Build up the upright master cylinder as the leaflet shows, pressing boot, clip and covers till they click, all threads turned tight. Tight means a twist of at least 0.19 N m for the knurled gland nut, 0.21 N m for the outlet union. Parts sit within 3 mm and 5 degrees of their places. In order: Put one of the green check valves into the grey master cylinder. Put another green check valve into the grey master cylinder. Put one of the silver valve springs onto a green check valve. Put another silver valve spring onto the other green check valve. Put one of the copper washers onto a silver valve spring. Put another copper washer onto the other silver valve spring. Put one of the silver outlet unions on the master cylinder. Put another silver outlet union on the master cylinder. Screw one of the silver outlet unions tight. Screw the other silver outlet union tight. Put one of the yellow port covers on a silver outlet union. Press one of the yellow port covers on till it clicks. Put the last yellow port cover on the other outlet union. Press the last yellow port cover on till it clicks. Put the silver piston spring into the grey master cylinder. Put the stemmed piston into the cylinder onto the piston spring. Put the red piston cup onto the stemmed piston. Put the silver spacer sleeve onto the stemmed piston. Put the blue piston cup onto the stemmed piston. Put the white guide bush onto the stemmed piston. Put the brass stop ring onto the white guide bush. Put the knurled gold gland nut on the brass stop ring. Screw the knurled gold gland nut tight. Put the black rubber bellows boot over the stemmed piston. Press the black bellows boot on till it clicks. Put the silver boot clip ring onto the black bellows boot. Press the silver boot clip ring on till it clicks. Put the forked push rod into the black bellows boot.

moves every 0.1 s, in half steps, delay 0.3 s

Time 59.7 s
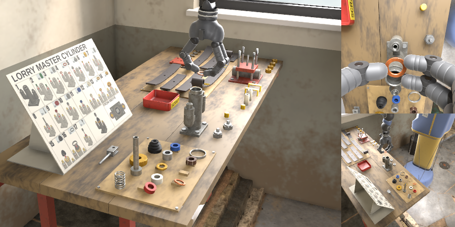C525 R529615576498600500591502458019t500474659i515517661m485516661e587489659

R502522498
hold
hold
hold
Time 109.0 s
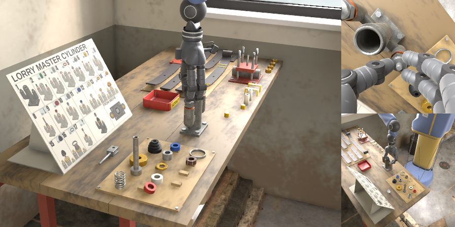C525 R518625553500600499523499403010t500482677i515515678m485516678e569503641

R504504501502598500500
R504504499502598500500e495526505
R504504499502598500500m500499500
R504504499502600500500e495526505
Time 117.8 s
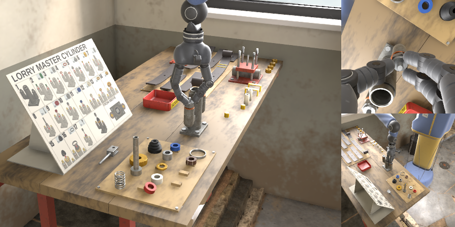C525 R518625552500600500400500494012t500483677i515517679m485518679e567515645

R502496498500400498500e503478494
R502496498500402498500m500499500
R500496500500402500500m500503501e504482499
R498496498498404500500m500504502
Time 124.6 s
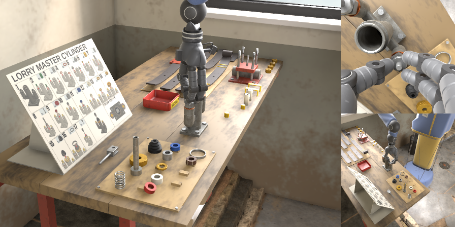C525 R518625552500600500531500405011t500482677i515516678m485516678e568504641

R502504500502602502500
R504504501502600502500e495528505
R504504499502600502500i500502501
R502504498500602500500e497528508
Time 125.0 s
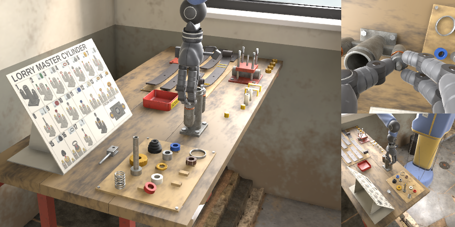C525 R518625552500600500460500408008t500484676i515515678m485515678e568509643

R502504498500602500500t500499500
R502504500502600502500i500503501e497524506
R502502500502582502500
R502496500502514500500
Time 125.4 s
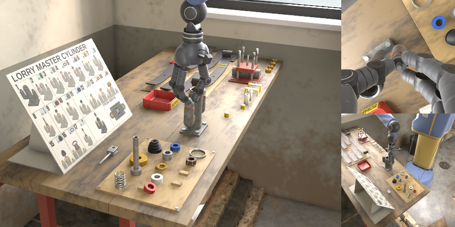C525 R518625552500600499409500459009t500483676i515514678m485516679e567514644

R502492500502444498500i500504502e501482494
R502490498500412498500e505446483
R502492498500408498500i500499500e506444485
R502494498500406500500i500498499e506464491
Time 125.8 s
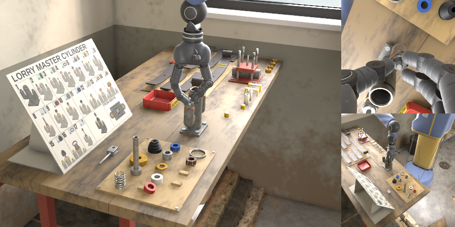C525 R518625552500600500401500487010t500483676i515516678m485516679e567516645

R502498500500406500500
R500496500500404498500e503482494
R500498500500402498500
R501498496498400498500e503478492
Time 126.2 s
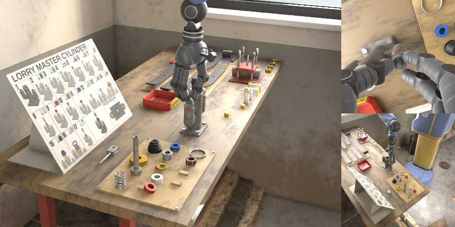C525 R518624552500600500431500427011t500483676i515516679m485516679e568506642

R500498498500402498500
R500494498500402500500
R502498498500404500500
R500496498500406498500
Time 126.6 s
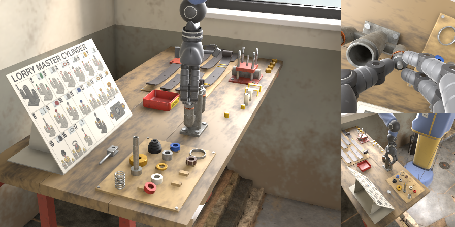C525 R518624553500600500497500400010t500483676i515516678m485516679e569501640

R501498496500408498500
R501498496500408500500
R503498496500404500500
R502498498500402498500e502478486
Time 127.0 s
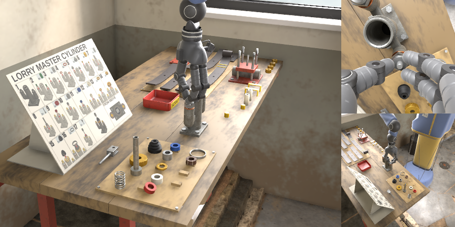C525 R517624553500600500563500422010t500483676i515516678m485516679e569497638

R500500498500402498500
R501504496500432500500
R503506496500504500500e497510504
R504504499500570502500e496526514
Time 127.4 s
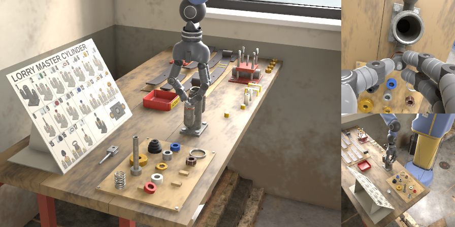C525 R517625552500600500598500481010t500483676i515516678m485516679e570493636

R502504500500596502500
R502504500500602502500m500501500e493536517
R502504500500600500500
R502504498502596500500
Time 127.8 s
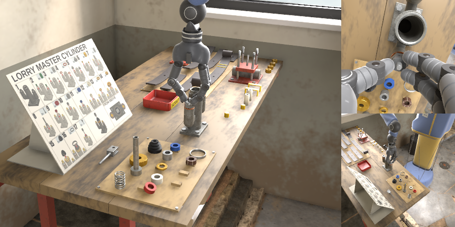C525 R517625552500600500595500470010t500483676i515516678m485515678e570493636

R502504498502594502500e496514501
R502502498502598502500
R502502498502600502500e497520508
R502502498502600500500
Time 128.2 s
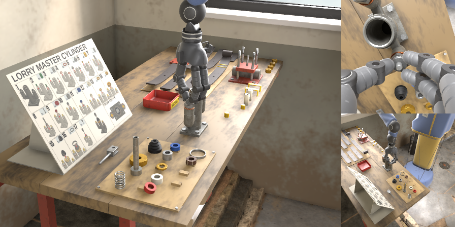C525 R518626552500600500553499415010t500483676i515516678m485515677e569500639

R504498499500600502500t500501500m500499500e495528507
R504500499500602502500
R506502499500600502500t500500501
R506502499500600502500i500499499e496530512
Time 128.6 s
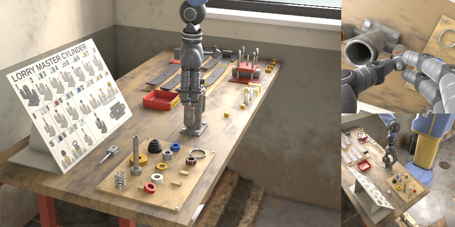C525 R517626552500600500484500401011t500483676i515516678m485516678e568502640

R504502499500602502500t500499501i500498499
R505502497500600502500e497528508
R503502496500602500500t500498501i500497499
R502502498500598500500
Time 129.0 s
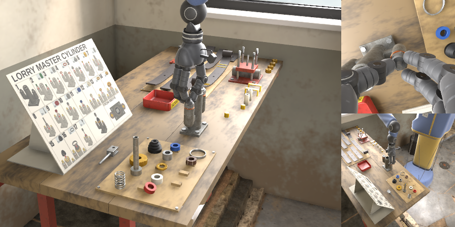C525 R518626553500600500423500437010t500485676i515517679m485516678e568507642

R502498498500542500500t500497501i500496499e499512506
R502492498500466500500
R502488498500418500500e505478497
R502492500500404500500i500499500e505478497
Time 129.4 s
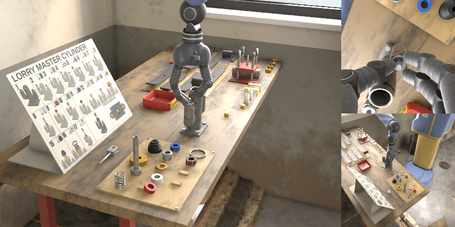C525 R518626552500600500400500499010t500484676i515517678m485516678e567512643

R502494500500400500500t500501500e503480494
R502496500500400498500t500501499i500501500
R500498498500402498500e501482492
R500496498500402498500
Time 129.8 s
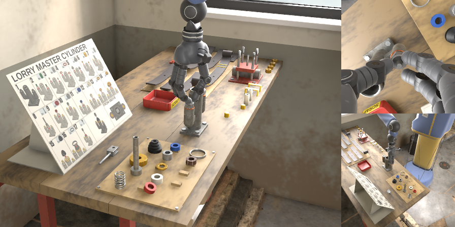C525 R518624553500600500417500444011t500482677i515514678m485516678e568508643

R500496498500402500500e504478490
R500498498498400500500
R500496498500402498500e503478492
R502496498500404498500
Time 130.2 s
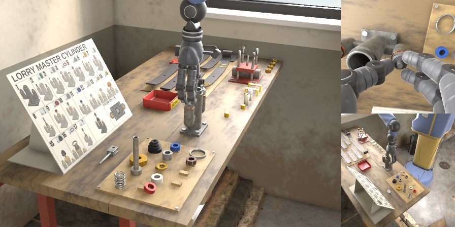C525 R518624553500600500475500403010t500483676i515515678m485516678e568503641

R501496496500406500500e499494494
R501498496500408500500
R502498498500406498500
R502498498500404498500e502480488
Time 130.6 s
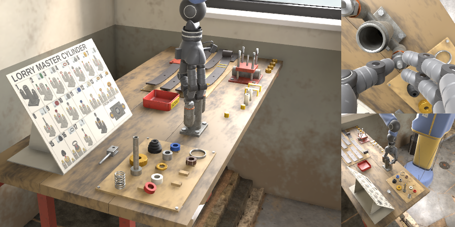C525 R517624553500600500545500411010t500483676i515515678m485516678e569498639

R501498496500402500500
R501500496500402500500
R503504496500410498500e500482486
R502504498500446498500
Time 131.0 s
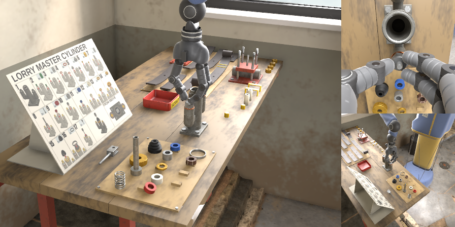C525 R517625553500600500592500461010t500483676i515515678m485516678e570495637

R502498498500482500500
hold
hold
R502500498500542502500
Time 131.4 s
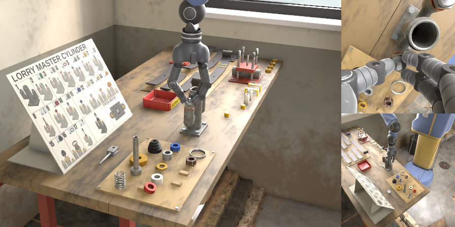C525 R517625552501600500599499511010t500483676i515515678m485515678e570491634

R502502498500582502500e494532515
R502502498500600500500
R502502498500602500500e492534511
R502502498502602502500
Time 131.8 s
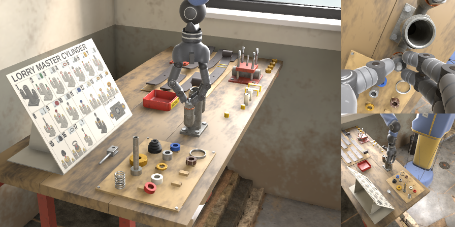C525 R517626552500600500600500491010t500483676i515515678m485515678e570492635

R502502498502602502500t500501501
R502502498502602502500e494534513
R502502498500602502500
R502502498500600502500e495528507
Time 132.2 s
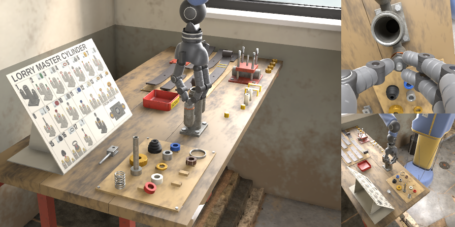C525 R518626553500600500568500427010t500483676i515515678m485515678e569498638

R502502500502598500500m500501501
R502502498502598500500t500501499
R502502498500584500500e495526505
R504502499500548500500t500499499
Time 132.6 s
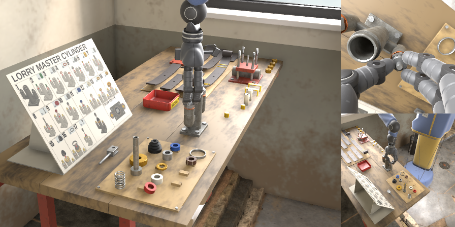C525 R518625553500600500492500400010t500483677i515516678m485516678e568505641

R504502499t500498500m500499500
Rt500497501i500501501
hold
R504498499500488500500t500489501i500509501m500507500
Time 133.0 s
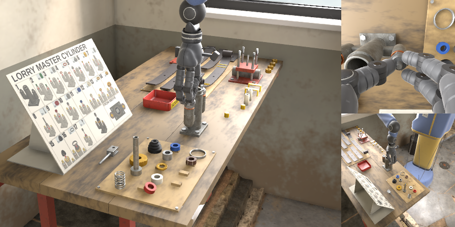C525 R518625552500600500455500411008t500485676i515515677m485516678e568507642

R504488499500456500500t500480501i500518501m500514500
R502478500498426498500t500478501i500517500
R502474502499410496500t500479501i500508500e507468493
R502478502499404496500t500484501i500501500e506466489
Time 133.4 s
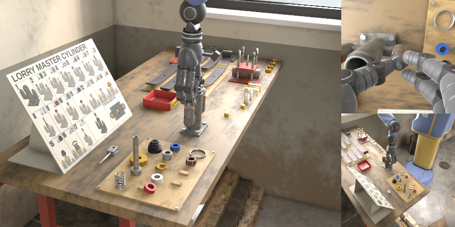C525 R518625552500600500461500408014t500482675i515519678m485519678e568507642

R498486500498402498500i500498500e504474488
R496500497496402497500t500502501e500482486
R499512496497404495500t500509501
R501520496497402495500t500509500
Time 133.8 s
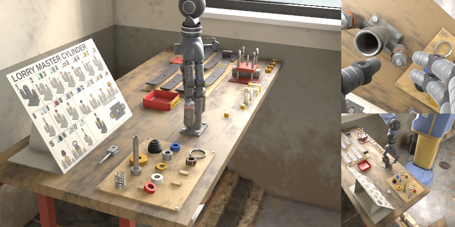C525 R518621553502600500526500404047t500460676i515530678m485529678e569500640

R502524498496402497500t500506500e494494485
R502522498496406497500e495490483
R502520498496412497500e495492483
R502518498496430499500e494498485
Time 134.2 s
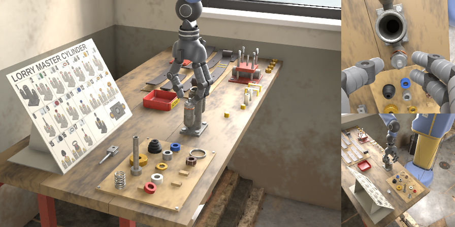C525 R517624552504600500583496445039t500467677i515529678m485529678e569497637

R500508498498462500500e497502493
hold
hold
hold
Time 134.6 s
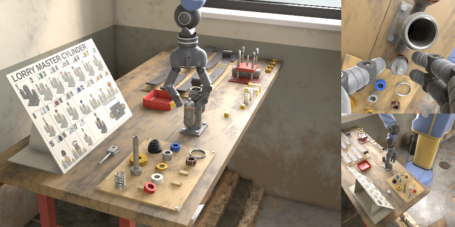C525 R517629552505600500600495499038t500469677i515529678m485529678e568495633

R503498496t500506500i500494500m500494500
hold
Rt500506500i500494500m500494500
Rt500506500i500494500m500494500
Rt500501500i500494500m500494500
